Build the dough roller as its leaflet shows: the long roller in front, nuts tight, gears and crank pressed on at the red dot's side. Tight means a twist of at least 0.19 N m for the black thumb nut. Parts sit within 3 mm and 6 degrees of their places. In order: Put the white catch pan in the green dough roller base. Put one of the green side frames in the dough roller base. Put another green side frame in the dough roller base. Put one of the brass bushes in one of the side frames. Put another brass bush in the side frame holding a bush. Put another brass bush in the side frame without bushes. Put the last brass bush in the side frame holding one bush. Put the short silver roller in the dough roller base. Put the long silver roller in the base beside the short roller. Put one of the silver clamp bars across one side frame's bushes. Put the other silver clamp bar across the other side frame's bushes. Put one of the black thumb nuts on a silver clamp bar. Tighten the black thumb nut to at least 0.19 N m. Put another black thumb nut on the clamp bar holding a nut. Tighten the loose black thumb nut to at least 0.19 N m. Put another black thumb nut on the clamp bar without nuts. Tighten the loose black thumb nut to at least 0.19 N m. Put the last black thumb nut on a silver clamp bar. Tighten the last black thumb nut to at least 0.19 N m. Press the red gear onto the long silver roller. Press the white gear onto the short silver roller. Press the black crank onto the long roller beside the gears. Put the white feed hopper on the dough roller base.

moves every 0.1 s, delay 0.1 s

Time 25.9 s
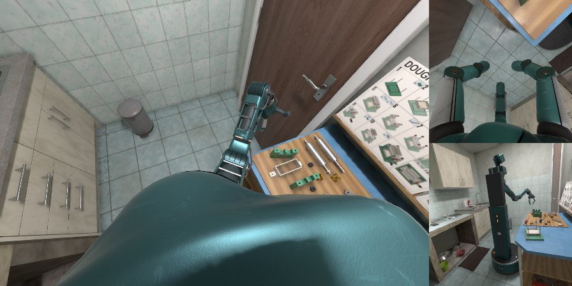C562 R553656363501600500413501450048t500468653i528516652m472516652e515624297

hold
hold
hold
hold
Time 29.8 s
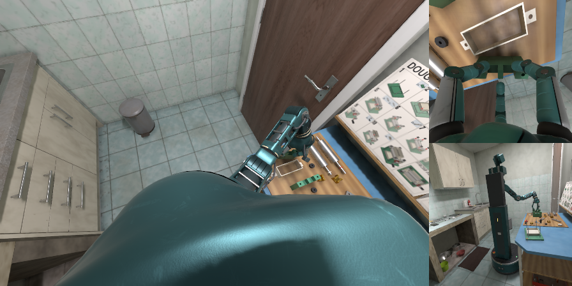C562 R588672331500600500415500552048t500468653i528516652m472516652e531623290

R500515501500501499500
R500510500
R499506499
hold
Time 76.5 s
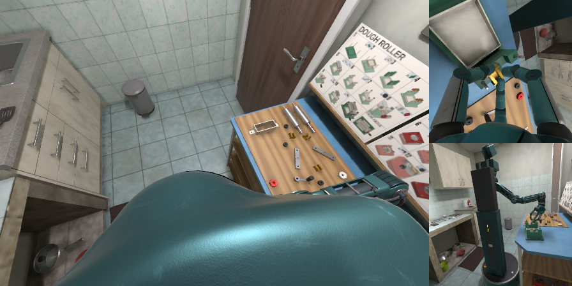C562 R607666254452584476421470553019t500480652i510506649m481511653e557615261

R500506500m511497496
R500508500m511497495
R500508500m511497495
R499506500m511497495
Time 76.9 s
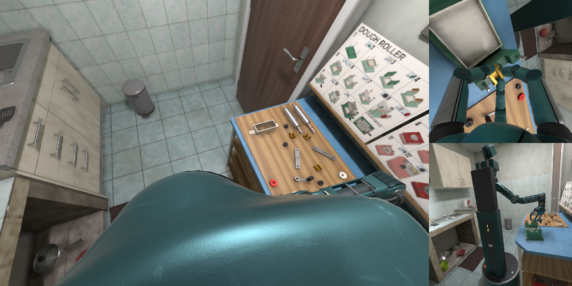C562 R607668254452584476421470553019t500480652i510506649m481511653e557615261

R499505500m511497496
R500503500m511497496
Rm511497496
Rm511497496
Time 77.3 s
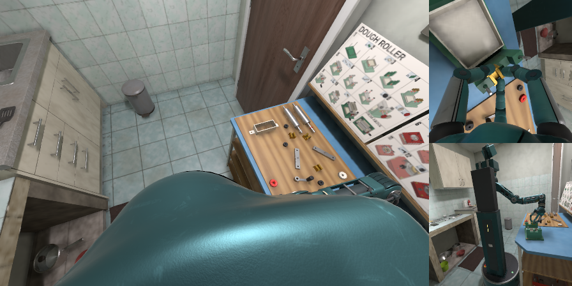C562 R607670254452584476421470553019t500480652i510506649m481511652e557615261

Rm512497496
Rt500505498m509498497
Rt500502499m503499499
Rt500499500m499500500
Rt500499500i501501500m499501500
Rt500498500i502501500m498501500
Rt500498500i503502500m498501500
Rt500496500i504502501m496502500
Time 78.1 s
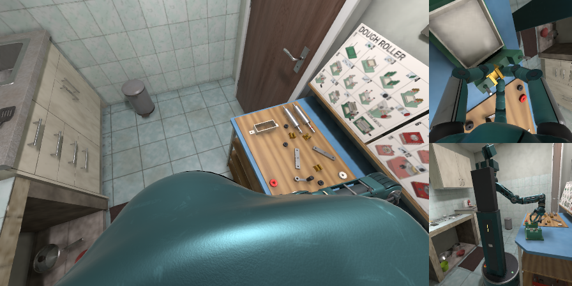C562 R607670254452585476421470553023t500477652i511506649m479512653e557615261

Rt500496500
Rt500498500
Ri505503502m500500499
R500499500i507504502m501500500
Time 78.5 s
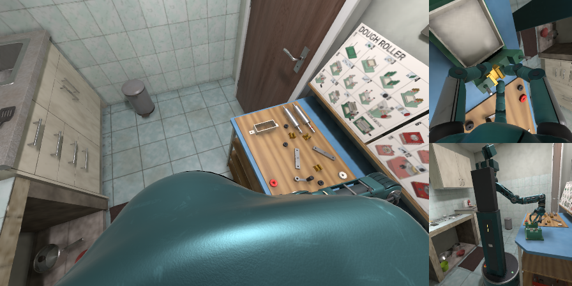C562 R607670254452584476421470553030t500474653i514508650m476514653e557615261

R500494500i507504502
R500486501t500498500i506504501m499501500
R502474506501503497500
R504465512503507494500i503502501
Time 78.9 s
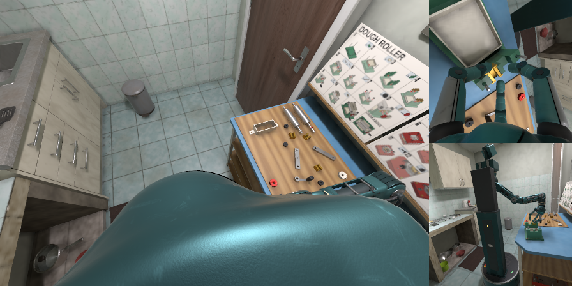C562 R607667254452585476421470553037t500473653i522513652m476514653e557615261

R506467518505511491500
R507476521506513490500
R507487523506514490500
R508496523505514490500
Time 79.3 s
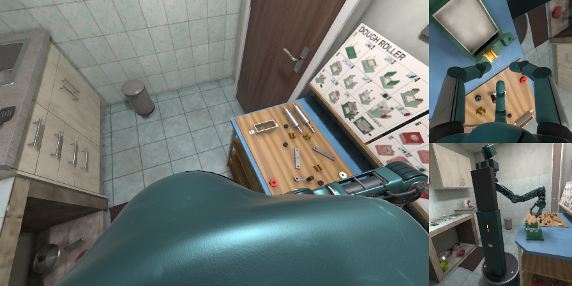C562 R611655262462592489426477564040t500472653i524514652m476514652e558614263

R508503523506514490500
R508507524506514489500
R507508523506514489500
R507508523506513490500
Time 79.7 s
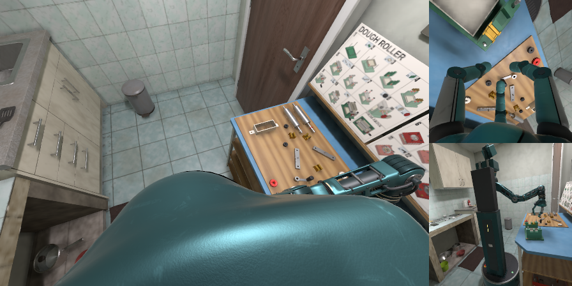C562 R614657272475597503437481576040t500472653i524514652m476514652e557614265

R507509522506513490500
R506509522505513490500
R506509522505513490500
R507508523506513490500
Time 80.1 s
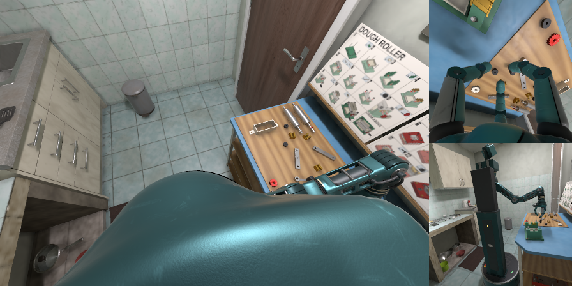C562 R618660283493599515452483586040t500472653i524514652m476514652e553617267

R507509522506513490500
R507508522506513489500
R506509522505513489500
R506509522505513490500
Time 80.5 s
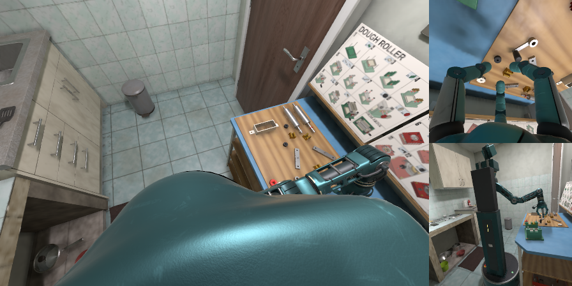C562 R621663291509597522464482592040t500472653i524514652m476514652e551619269

R507509523505513490500
R507508523506513490500
R507509523506513489500
R506509522506513489500
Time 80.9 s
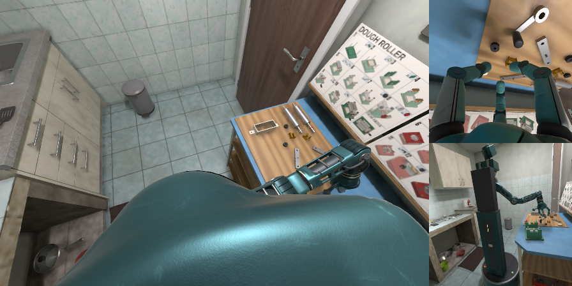C562 R624667300527593526479480596040t500472653i524514652m476514652e547621272

R506509522505513490500
R506509523505513490500
R507509524506513489500
R507509523506513490500
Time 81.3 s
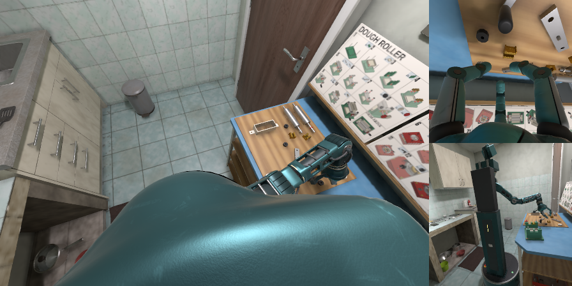C562 R628671310546585526494475596040t500472653i524514652m476514652e545621277

R506507519505511492500
R505505514503508494500
R502503507502504496500
hold
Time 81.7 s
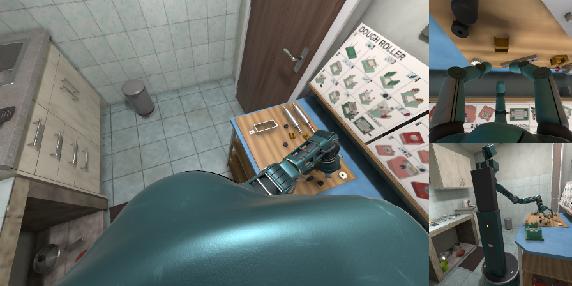C562 R630674317558578523504469595040t500472653i524514652m476514652e544619281

hold
hold
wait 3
R500505500500501500500
R500512499
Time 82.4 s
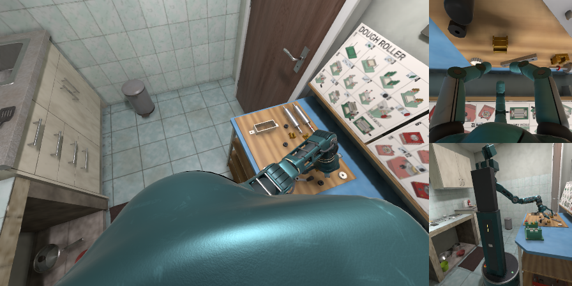C562 R630674317559578523504468595040t500472653i524514652m476514652e544619282

R499520499500501501500
R500524499
R500521500
R499515500
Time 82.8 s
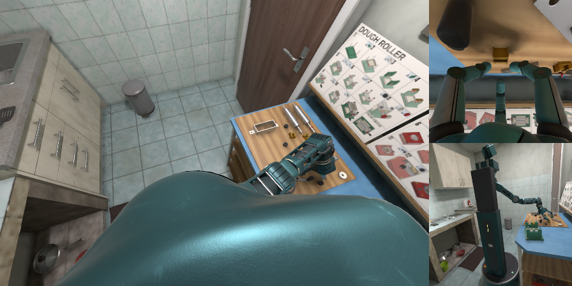C562 R630681317558578523506468595040t500472653i524514652m476514652e545617283

R499507500
hold
hold
Rt500503500i498499500m502499500
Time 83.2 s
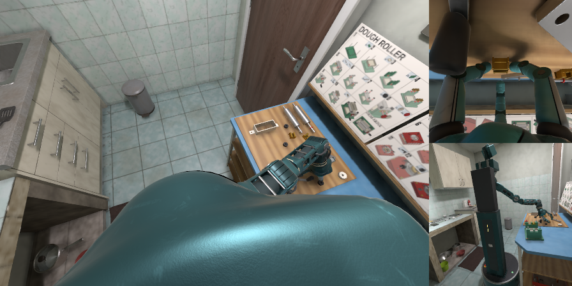C562 R630685317558578523505468595040t500472653i524514652m476514652e546616283

Rt500509500i493496500m507496500
Rt500502500i498499500m502499500
Rt500504499i494496498m506497498
Rt500504497i493496496m505497497
Rt500507497i492495496m507496497
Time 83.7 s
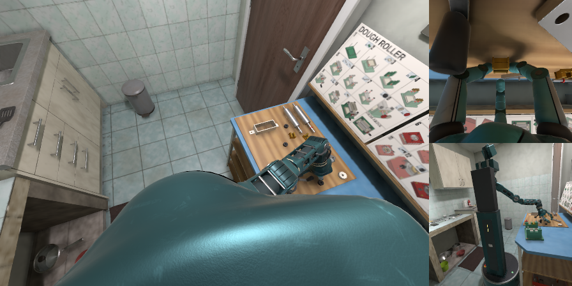C562 R630685317558578523505468595032t500476653i521512653m480512652e546616283

hold
Ri494497498
Rt500502500i497498499m498501501
Rt500501500i497499500
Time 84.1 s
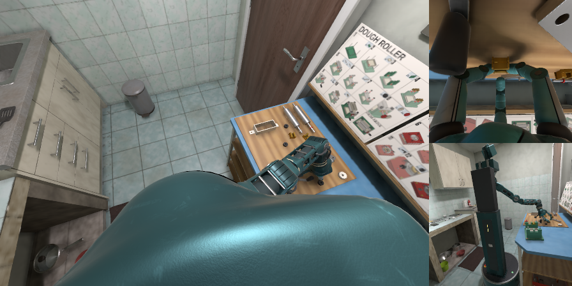C562 R630685317558578523505468595023t500478651i519511651m486508649e546616283

hold
hold
Rt500503500i496498499
hold
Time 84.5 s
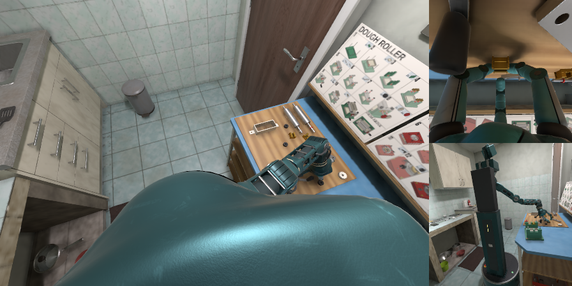C562 R630685317558578523505468595025t500477652i519511652m484509650e546616283

hold
hold
hold
R500494500
R500487499
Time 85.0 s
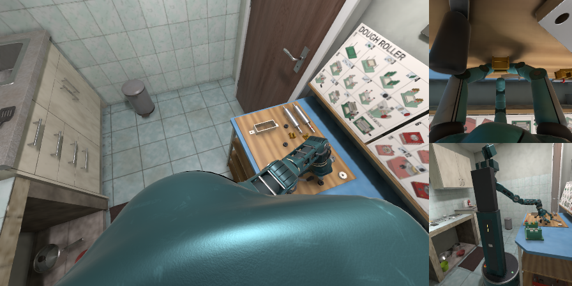C562 R630685317558578523505468595025t500478653i519511652m484509650e546616283

R498478494
R494472487
R491473480500499500500t500503498i496498498
R489479475t500504498i495497498m501499500
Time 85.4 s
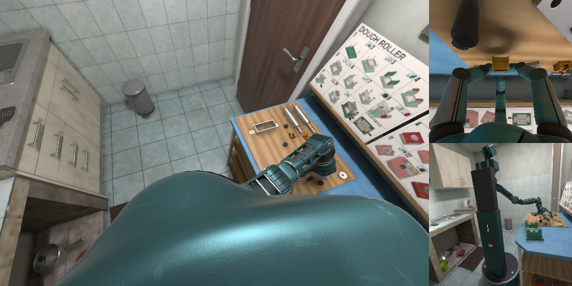C562 R629677314558578523505468595025t500478653i519511652m484509650e542621280

R488482471500498500500i494497497m502499500
R487482470t500505498i493496497m503498499
R488485470500498499500m503498499
R488489472t500506498i492496497
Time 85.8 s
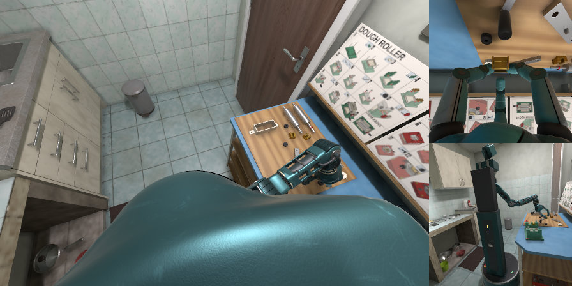C562 R624668302558578524503468595023t500478652i519511652m486508650e535631270

R489491473500499500500
R489491474500499500500
R489492474
R488492474499499500500
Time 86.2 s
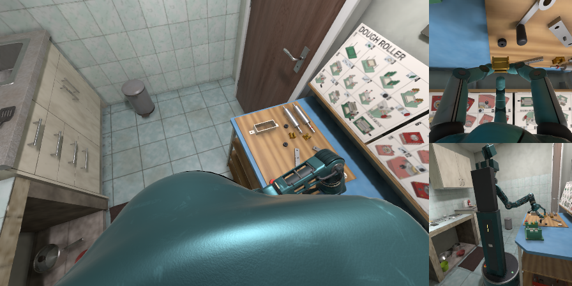C562 R620664292557578526501468595022t500479652i518511652m488507649e531634265

R489492473500498500500
R489491473500498500500
R488492473
R488491473500499500500
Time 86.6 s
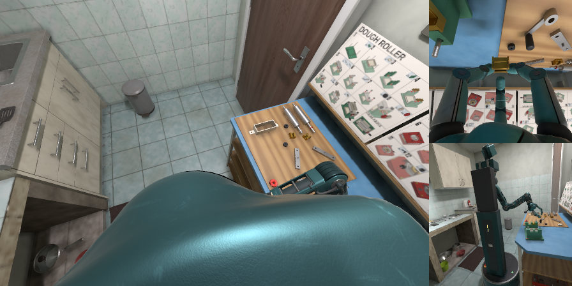C562 R615661281557578527499468595021t500479652i518511652m488507649e526637259

R489491472500498500500
R489491472
R488491472500499500500
R487492471499499500500
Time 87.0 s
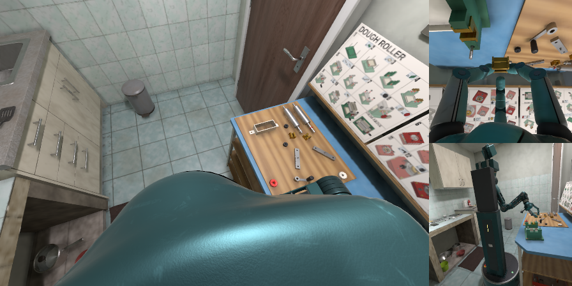C562 R610657270556578528497468595021t500479652i518511652m488507649e522640254

R487495471500498500500
R487500470500498500500
R488508471
R489515475499499500500
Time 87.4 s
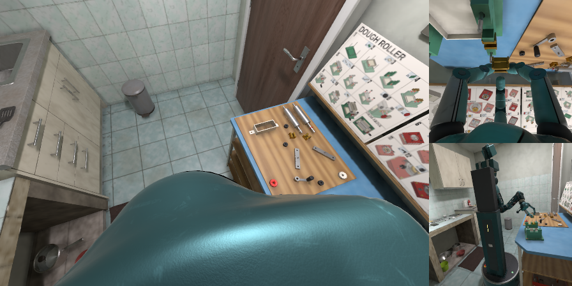C562 R605655258555578529494468595021t500479652i518511652m488507649e517642249

R493518484
R497515494
R500509500
R500504501
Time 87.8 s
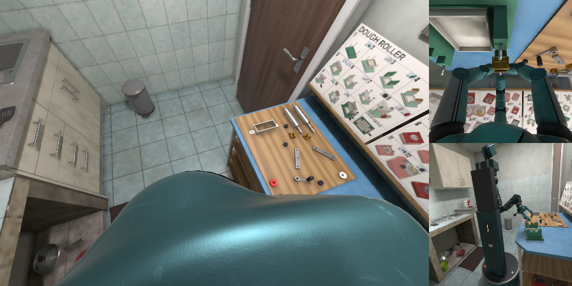C562 R602662251555578530493469595021t500479652i518511652m488507649e511643247

hold
hold
hold
hold
R500499500
